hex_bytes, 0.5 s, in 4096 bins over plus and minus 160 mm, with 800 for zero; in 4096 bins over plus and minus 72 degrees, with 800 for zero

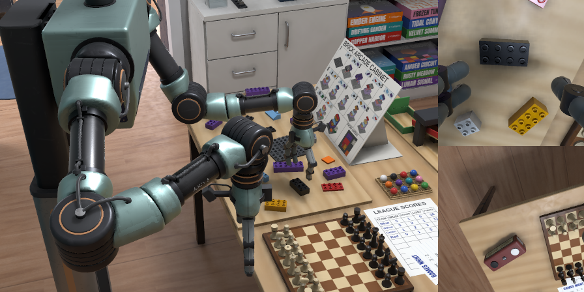R 29 781 870, 0 100 0, 0 0 100, 126, tips 0 -75 146, 12 74 147, -12 74 147. L 207 1004 1436, 0 100 0, 45 0 -89, 73, tips 0 45 146, 12 -44 147, -12 -44 147. Base. Camera 1107, -2 54 84, 100 3 0

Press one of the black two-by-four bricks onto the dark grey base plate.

8008008008008008000008008008008008008008008008008237D19028008008006C0800800800800800800800800800800800800
